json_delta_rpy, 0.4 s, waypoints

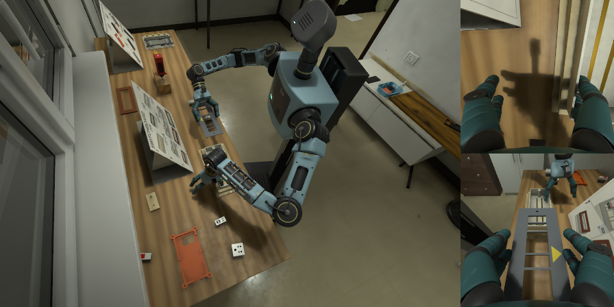R 405 -91 146, -22 79 -57, 96 26 0, 80, tips 19 -48 131, 19 48 131, -19 50 131, -19 -50 131. L 429 226 39, 14 -5 -99, -96 -26 -12, 112, tips 19 66 131, 19 -66 131, -19 -66 131, -19 67 131. Base. Camera 462 680 933, -15 -56 -81, -99 13 9

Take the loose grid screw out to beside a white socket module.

{"right": {"position": {"x": 0.2, "y": -0.2, "z": 0.0}, "grip": 0.72, "thumb": {"thumb_x": 0.0, "thumb_y": 0.1, "thumb_z": 0.2}, "index": {"index_x": 0.0, "index_y": 0.3, "index_z": 0.0}, "middle": {"middle_x": 0.0, "middle_y": -43.9, "middle_z": -6.1}, "ring": {"ring_x": 0.0, "ring_y": 44.0, "ring_z": -6.0}}, "left": {"position": {"x": -1.4, "y": -11.4, "z": -1.6}, "rotation": {"roll": 0.0, "pitch": -0.1, "yaw": 0.0}, "thumb": {"thumb_x": 0.1, "thumb_y": 0.2, "thumb_z": -0.1}, "index": {"index_x": 0.0, "index_y": 0.2, "index_z": 0.5}, "middle": {"middle_x": 0.0, "middle_y": 0.3, "middle_z": 0.0}, "ring": {"ring_x": 0.0, "ring_y": -1.1, "ring_z": 0.0}}}
